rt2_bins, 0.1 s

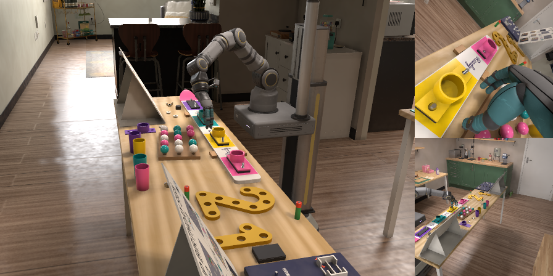R 446 369 79, -2 0 -100, 2 100 0, 56, tips 13 5 105, 18 73 106, 3 74 106. Base. Camera 850 1777 589, -26 -89 -36, -96 27 2

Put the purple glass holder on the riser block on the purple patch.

0 143 119 128 127 127 102 76 128 128 128 128 128 128 128 128 128 128 128 128
